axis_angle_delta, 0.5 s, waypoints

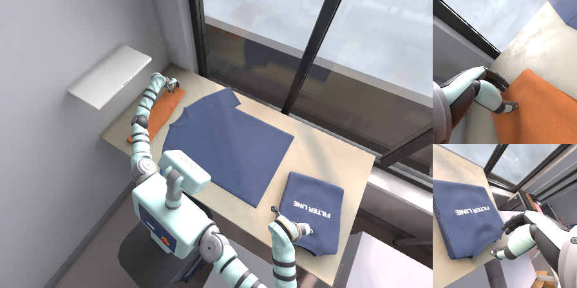R 354 -442 242, 0 0 -100, 68 -73 0, 43, tips 13 12 104, 18 67 105, 3 67 105. L 674 604 23, 4 0 -100, -99 -16 -4, 35, tips 13 -15 105, 18 -64 105, 3 -63 105. Base. Camera 109 -282 1151, 33 32 -89, 64 -76 -3

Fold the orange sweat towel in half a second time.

right gripper: 4.2; thumb: 0.0 0.0 0.0; middle: 0.0 0.0 0.0
left position: 0.0 0.0 -0.3; gripper: 3.6; thumb: 0.0 0.0 0.0; index: 0.0 0.1 0.0; middle: 0.0 0.0 0.0
base: 0.0 0.0 0.0
